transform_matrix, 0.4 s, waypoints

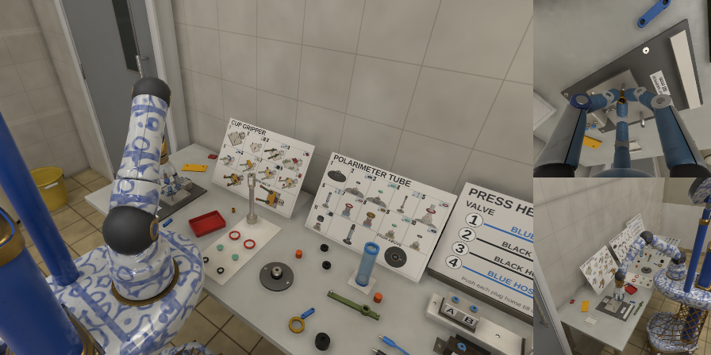R 405 366 868, 9 -3 -100, -50 86 -7, 8, tips 0 -12 146, 10 6 146, -10 6 146. Base. Camera -164 -531 1631, 66 49 -57, 61 -79 2
matrix: -0.860 -0.502 0.087 0.405 -0.506 0.862 -0.031 0.366 -0.060 -0.070 -0.996 0.868; gripper: 0.008; thumb: 0.000 -0.012 0.146; index: 0.010 0.006 0.146; middle: -0.010 0.006 0.146
base: 0.000 0.000 0.000

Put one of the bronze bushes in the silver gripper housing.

matrix: -0.861 -0.502 0.088 0.405 -0.506 0.862 -0.030 0.366 -0.060 -0.071 -0.996 0.851; gripper: 0.000; thumb: 0.000 0.001 0.139; index: -0.006 -0.003 0.135; middle: 0.008 -0.005 0.134
